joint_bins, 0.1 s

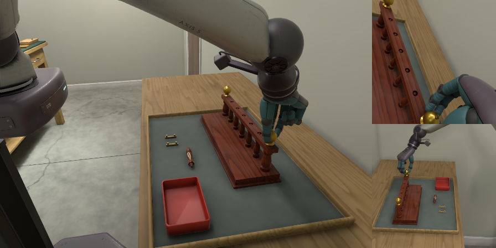R joints 50 63 47 72 -9 41 -66, 644 -154 989, -1 0 -100, 74 68 -1, 18, tips 14 31 124, 24 63 125, 7 65 124, -10 40 59, -21 40 54. Torso joints 782. Base. Camera 393 -567 1265, 13 87 -48, 99 -16 -2

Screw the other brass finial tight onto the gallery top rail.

107 113 99 141 136 104 169 7 128 128 128 128 128 128 128 128 128 128 128 128 128 128 128 128 128 128 128
